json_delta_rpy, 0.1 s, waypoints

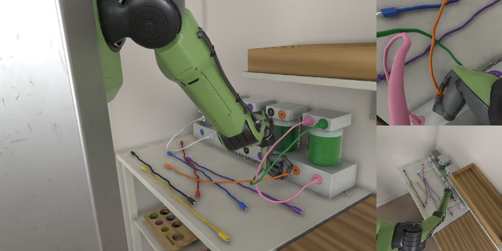R 471 -514 46, -26 -82 -52, 43 38 -82, 2, tips 18 34 106, 18 58 108, 6 45 62, -11 44 55. Base. Camera -451 -273 508, 95 11 -28, 9 -99 -6

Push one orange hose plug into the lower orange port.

{"arm": {"position": {"x": 3.1, "y": -5.5, "z": -3.0}, "rotation": {"roll": -0.1, "pitch": -0.2, "yaw": 0.2}, "grip": 0.01, "thumb": {"thumb_x": 0.0, "thumb_y": 11.0, "thumb_z": -5.0}, "index": {"index_x": 3.0, "index_y": -13.4, "index_z": -9.5}, "middle": {"middle_x": 0.0, "middle_y": 1.1, "middle_z": -1.3}, "ring": {"ring_x": 0.8, "ring_y": -0.7, "ring_z": -0.6}}}
